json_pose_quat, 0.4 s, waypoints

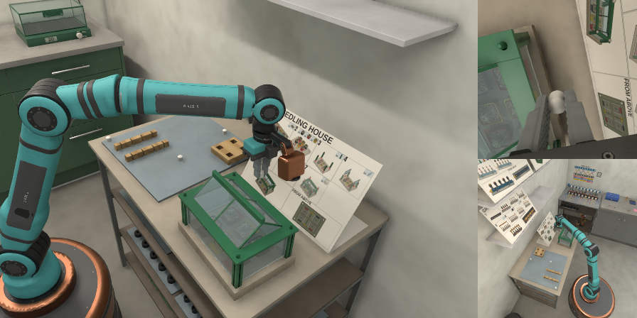R 626 -535 182, 0 1 -100, 98 -19 0, 18. Base. Camera -60 -1062 865, 60 54 -60, 69 -72 4
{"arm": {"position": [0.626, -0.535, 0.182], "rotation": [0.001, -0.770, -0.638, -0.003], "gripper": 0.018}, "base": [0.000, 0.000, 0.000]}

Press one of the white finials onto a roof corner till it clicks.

{"arm": {"position": [0.559, -0.684, 0.203], "rotation": [-0.001, -0.771, -0.637, 0.000], "gripper": 0.000}}
